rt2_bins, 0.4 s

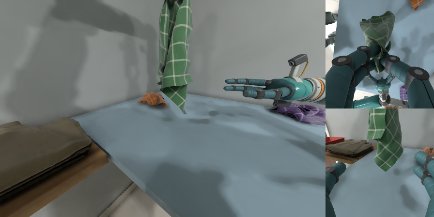R 528 -140 110, 0 100 -1, 100 0 -1, 103, tips 0 -60 146, 12 59 147, -12 60 147. L 550 44 334, 0 -1 -100, 98 -18 0, 0, tips 0 6 146, 12 -5 147, -12 -5 148. Base. Head 10 22. Camera 193 16 172, 91 16 -38, 17 -98 0

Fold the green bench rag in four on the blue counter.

0 127 140 132 128 128 128 100 128 134 129 128 117 129 128 118 129 135 128 128 128 128 89 255 128 128 128 128 128 128 128 128 128 128 128 128 128 128
